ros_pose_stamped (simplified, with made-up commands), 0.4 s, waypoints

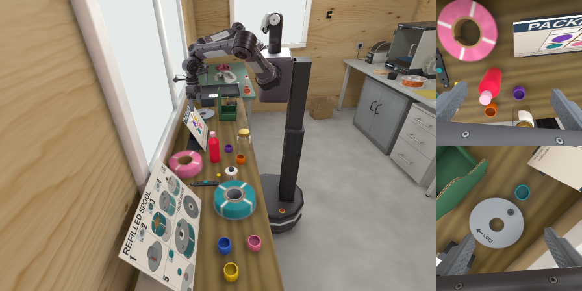R 562 -133 1163, 1 0 -100, 56 83 0, 92. L 471 318 1194, 0 0 -100, 0 -100 0, 110. Base. Camera 81 1420 1675, 20 -81 -55, -98 -20 -7
right_pose: {position: {x: 0.5623, y: -0.1330, z: 1.1631}, orientation: {x: 0.291, y: 0.957, z: 0.000, w: 0.005}}
right_gripper: {position: 0.0915}
left_pose: {position: {x: 0.4707, y: 0.3177, z: 1.1936}, orientation: {x: -1.000, y: 0.000, z: 0.002, w: 0.001}}
left_gripper: {position: 0.1100}
base: {forward: 0.0000, left: 0.0000, turn_left: 0.000}

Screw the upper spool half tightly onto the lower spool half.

right_pose: {position: {x: 0.5619, y: -0.1323, z: 1.1634}, orientation: {x: 0.291, y: 0.957, z: -0.002, w: 0.006}}
left_pose: {position: {x: 0.4702, y: 0.3184, z: 1.1936}, orientation: {x: -1.000, y: 0.000, z: 0.001, w: 0.000}}
base: {forward: 0.0059, left: -0.0580, turn_left: -0.079}
